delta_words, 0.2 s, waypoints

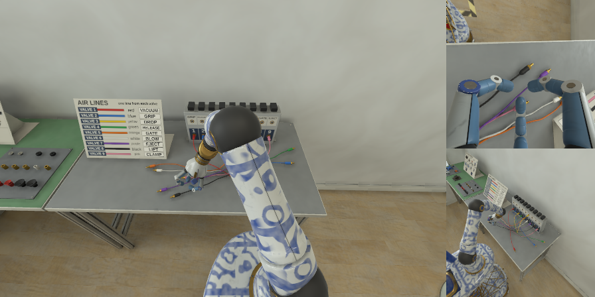R -158 682 406, -49 84 -23, -74 -27 62, 27, tips 0 -21 132, 18 11 133, -19 11 132. Base. Head 0 48. Camera 1595, 0 74 67, 100 0 0

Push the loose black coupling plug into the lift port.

R left 11 down 8 near 5 cw 1 open 1t500500500i500500500m501499500 B500500500
